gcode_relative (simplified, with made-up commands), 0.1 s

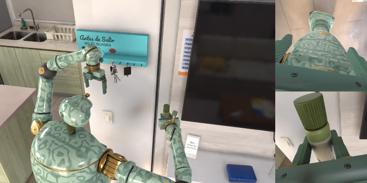R 488 -279 501, 78 59 -21, 60 -80 1, 38. L 279 55 692, 0 0 -100, 0 -100 0, 110. Camera -525 -694 1404, 71 43 -56, 52 -85 1

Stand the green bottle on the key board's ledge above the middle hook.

T1 G91 G1 X-0.6 Y14.4 Z18.3 A0.1 B-0.3 C-0.4 S31.6
